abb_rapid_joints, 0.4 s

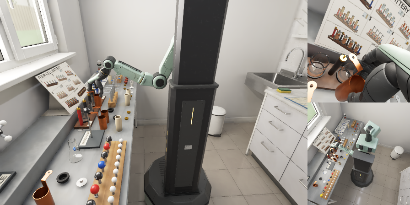R joints -89 19 99 -13 -83 19, 118 606 174, 1 -1 -100, 39 92 0, 40, tips 20 25 149, 32 83 150, 8 85 150, -13 51 68. Torso joints 739. Base. Camera -970 289 627, 90 -7 -44, -8 -100 1
MoveAbsJ [-89.2,18.6,98.8,-13.4,-82.9,19.4], vmax, fine, tool0;
g_MoveTo 40.1;
Set_thumb [19.5,25.3,148.5];
Set_index [31.6,83.4,150.3];
Set_middle [8.3,85.5,150.0];
Set_ring [-13.3,50.7,67.7];
Set_torso [739.2];
Set_base [0.0,0.0,0.0];

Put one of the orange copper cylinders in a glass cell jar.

MoveAbsJ [-80.9,27.3,92.3,9.1,-83.4,-13.2], vmax, fine, tool0;
g_MoveTo 25.4;
Set_thumb [21.4,49.1,142.6];
Set_index [29.7,70.0,146.5];
Set_middle [8.0,73.9,146.1];
Set_ring [-13.2,50.7,67.6];
Set_base [-0.2,0.0,0.0];
